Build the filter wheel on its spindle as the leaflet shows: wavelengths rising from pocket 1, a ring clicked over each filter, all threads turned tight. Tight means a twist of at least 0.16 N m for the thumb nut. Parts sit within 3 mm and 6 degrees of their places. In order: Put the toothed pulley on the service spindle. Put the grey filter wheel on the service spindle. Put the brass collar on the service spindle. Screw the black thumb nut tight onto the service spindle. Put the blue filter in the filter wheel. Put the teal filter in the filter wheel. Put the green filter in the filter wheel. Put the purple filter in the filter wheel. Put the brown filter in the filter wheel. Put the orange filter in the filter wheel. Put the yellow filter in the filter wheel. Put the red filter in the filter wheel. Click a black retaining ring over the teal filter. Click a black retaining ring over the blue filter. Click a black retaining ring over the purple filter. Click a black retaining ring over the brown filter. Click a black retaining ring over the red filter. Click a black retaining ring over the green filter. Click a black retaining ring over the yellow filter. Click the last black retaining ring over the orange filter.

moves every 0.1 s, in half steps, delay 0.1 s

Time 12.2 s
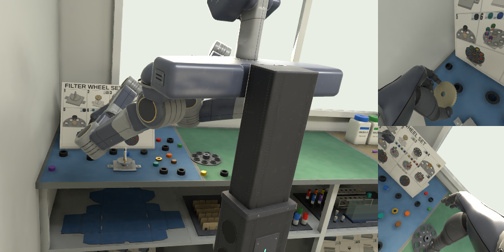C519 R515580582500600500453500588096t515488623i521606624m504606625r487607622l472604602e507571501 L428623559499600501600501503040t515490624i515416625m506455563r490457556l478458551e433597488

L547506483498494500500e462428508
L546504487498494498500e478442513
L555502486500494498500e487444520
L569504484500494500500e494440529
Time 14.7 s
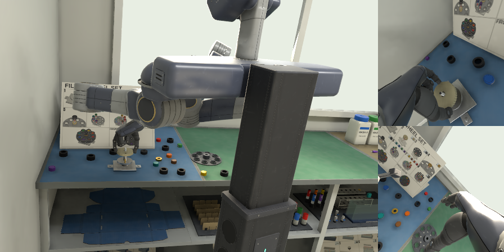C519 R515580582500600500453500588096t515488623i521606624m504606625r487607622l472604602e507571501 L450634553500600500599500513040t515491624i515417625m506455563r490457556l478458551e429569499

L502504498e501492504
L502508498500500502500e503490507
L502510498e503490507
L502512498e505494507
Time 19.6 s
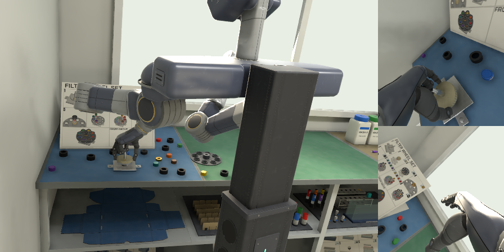C519 R515571609482589542430458558096t515488623i521606624m504606625r487607622l472604602e525596536 L451643553499600500599501512040t515491624i515417625m506455562r490457556l478458551e430570500

R491450519532478489500e561520564
R488464514529476484500e567518563
R487480508523474481500e574518560
R487498504519472481500e579518554
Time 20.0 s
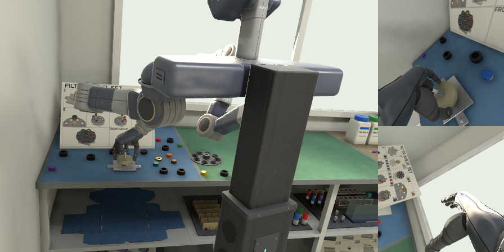C519 R513561614482580557419455538096t515488623i521606624m504606625r487607622l472604602e535599547 L451643553499600500599501512040t515491624i515417625m506455562r490457556l478458551e430570500

R488520500513472478500e584520547
R490538497508472475500e589518540
R497556495502472474500e592516532
R503572492494472475500e593514524
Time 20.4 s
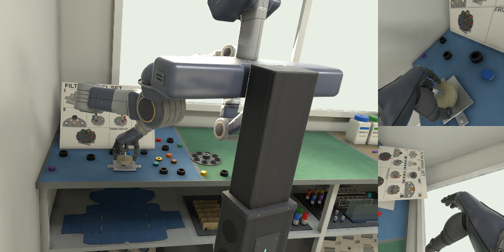C519 R510566614484577561405471513096t515488623i521606624m504606625r487607622l472604602e559604559 L451643553499600500599501512040t515491624i515417625m506455562r490457556l478458551e430570500

R512584488487472476500e593512516
R519592483481474477500e590512508
R525598480477478480500e587510501
R532598476474480482500e581510496
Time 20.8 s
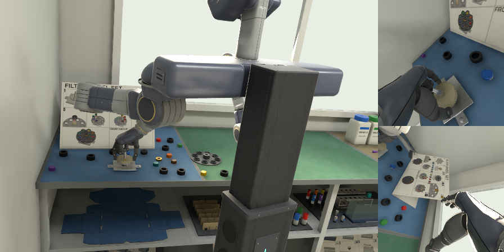C519 R513586611488586550401489496096t515488623i521606624m504606625r487607622l472604602e578606561 L451643553499600500599501512040t515491624i515417625m506455562r490457556l478458551e430570500

R536596473472482484500e576508491
R539590469472486486500e569504488
R539582468471490490500e563504485 Lt501482499
R540576466471492492500e555502486
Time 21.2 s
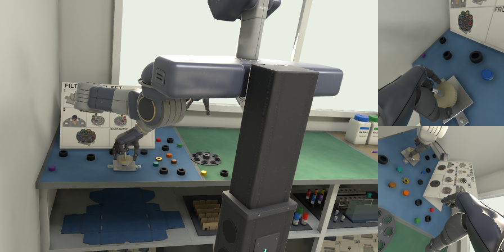C519 R521607604494595530401499485096t515488623i521606624m504606625r487607622l472604602e594608558 L451643553499600500599501512040t515491624i515417625m506455562r490457556l478458551e430570500

R539566468473492492500e547502485
R535556471475494494500e541500486
R530546472478496497500e534500487
R526538476482498497500e528500488
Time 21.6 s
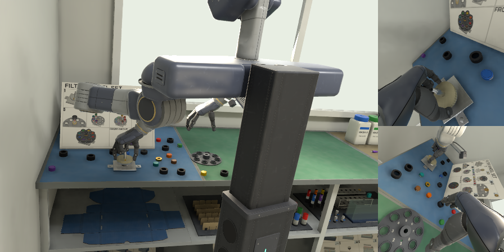C519 R529621597498599511402500480096t515488623i521606624m504606625r487607622l472604602e604609555 L451643553499600500599501512040t515491624i515417625m506455562r490457556l478458551e430570500

R519530479484500498500e520498491
R515520484488500498500e513498496
R509510491e506498499
hold
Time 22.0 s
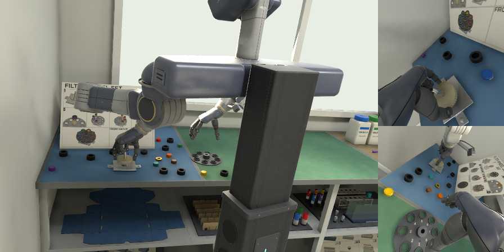C519 R533627593499600500402499480096t515488623i521606624m504606625r487607622l472604602e607609553 L451643553499600500599501512040t515491624i515417625m506455562r490457556l478458551e430570500

R500500498
hold
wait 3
Ri501500500m501500500r500484501l500495502
Ri502500500r500456492l502471507
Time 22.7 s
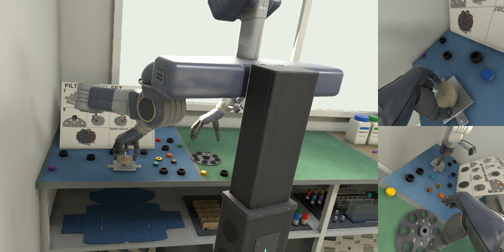C519 R533628593499600500402499480096t515488623i521606624m504606625r487606622l472604602e607609553 L451643553499600500599501512040t515491624i515417625m506455562r490457556l478458551e430570500

Ri502500500m502500500r502438465l506442491
Rr503454448l507442463
Rl505469455
Rr501497481l501493468
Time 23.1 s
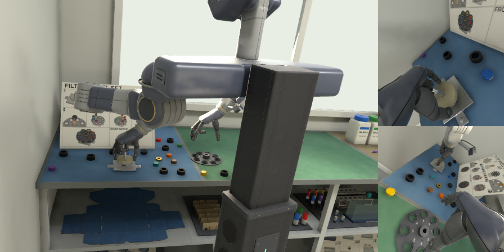C519 R533628593499600500402499480096t515488623i523606624m506606625r490540579l479539581e607609553 L451643553499600500599501512040t515491624i515417625m506455562r490457556l478458551e430570500

Rl500502488
R500500498t500502501i500496501m500498500r500500496l500501495 Lt501485499i501515499
R504512501t500511501i500486501m500489500 Lt500494500i500506500
R508530503498498498500t500511501i501486501m500488500l500500499 Lt500501500i500499500
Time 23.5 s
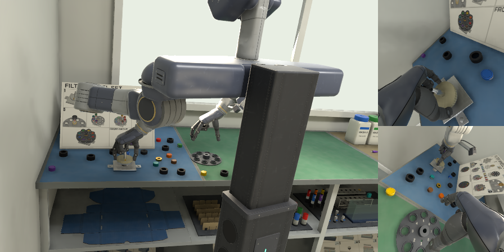C519 R533628593499600501402499480096t515489623i523603625m506605625r490540568l479539560e607609552 L451643553499600500599501512040t515491624i515417625m506455562r490457556l478458551e430570500

R514548504t500513500i501489500m500488500 L500498500t500502500i500498500
R515558506t500512500i500489500m500488500 L500498500500502502500t500503500i500497500
R514552504t500513500i500489500m500488500 Lt500504500i500497500
R510540501t500507500i500496500m500489500 L500494500t500508500i500492500m500501505r500502503l500501503
